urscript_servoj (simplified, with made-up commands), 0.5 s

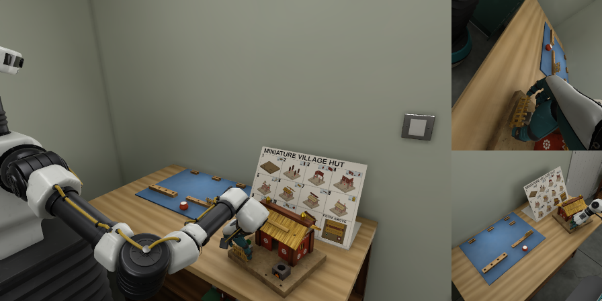R joints 5 66 93 99 -71 -85, 428 -460 52, 27 -7 -96, 22 98 -1, 48, tips 15 3 124, 15 87 125, 6 45 63, -10 43 56, -22 42 51. Torso joints 322. Base. Camera -195 -898 665, 75 57 -33, 59 -81 -5
servoj([0.0820, 1.1529, 1.6242, 1.7299, -1.2317, -1.4806])
rq_move(129)
set_thumb([0.015, 0.003, 0.124])
set_index([0.015, 0.087, 0.125])
set_middle([0.006, 0.045, 0.063])
set_ring([-0.010, 0.043, 0.056])
set_little([-0.022, 0.042, 0.051])
set_torso([0.322])
set_base([0.000, 0.000, 0.0000])

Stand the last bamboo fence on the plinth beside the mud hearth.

rq_move(102)
set_thumb([0.015, -0.004, 0.124])
set_index([0.015, 0.097, 0.125])
set_middle([0.006, 0.043, 0.071])
set_ring([-0.010, 0.042, 0.061])
set_little([-0.021, 0.040, 0.056])
set_base([0.000, 0.000, -0.0001])
